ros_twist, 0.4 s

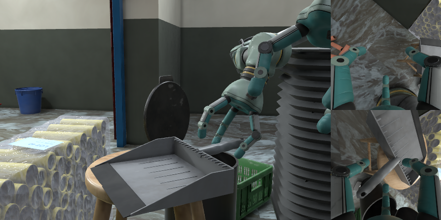R 447 208 509, 44 31 -84, 84 -47 27, 84, tips 0 -50 147, 43 25 147, -43 25 147. L 350 520 655, 39 36 -85, 89 -36 26, 99, tips 0 58 147, 50 -29 147, -50 -29 147. Camera 447 928 722, 17 -97 -19, -99 -17 0

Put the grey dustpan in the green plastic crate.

right_twist: {linear: {x: 0.000, y: 0.000, z: 0.000}, angular: {x: 0.00, y: 0.00, z: 0.00}}
right_gripper: {position: 0.065}
right_thumb: {thumb_x: 0.000, thumb_y: 0.050, thumb_z: 0.004}
right_index: {index_x: 0.000, index_y: 0.000, index_z: 0.000}
right_middle: {middle_x: 0.031, middle_y: -0.016, middle_z: 0.006}
left_twist: {linear: {x: 0.000, y: 0.000, z: 0.000}, angular: {x: 0.00, y: 0.00, z: 0.00}}
left_gripper: {position: 0.100}
left_thumb: {thumb_x: 0.000, thumb_y: 0.000, thumb_z: 0.000}
left_index: {index_x: 0.000, index_y: 0.000, index_z: 0.000}
left_middle: {middle_x: 0.000, middle_y: 0.000, middle_z: 0.000}
